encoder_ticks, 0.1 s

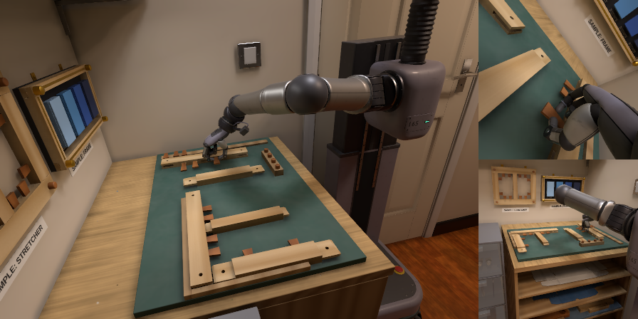R joints 114 53 -96 112 120 -65 -86, -50 -602 34, 0 0 -100, -4 -100 0, 5, tips 15 26 91, 15 50 92, 5 37 56, -8 35 50. Torso joints 718. Base. Camera 748 -654 449, -87 14 -46, 20 98 -8
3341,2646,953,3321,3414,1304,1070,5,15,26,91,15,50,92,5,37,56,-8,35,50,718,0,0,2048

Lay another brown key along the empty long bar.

3341,2650,969,3320,3424,1315,1059,0,15,30,89,15,48,91,5,37,57,-8,35,50,718,0,0,2048
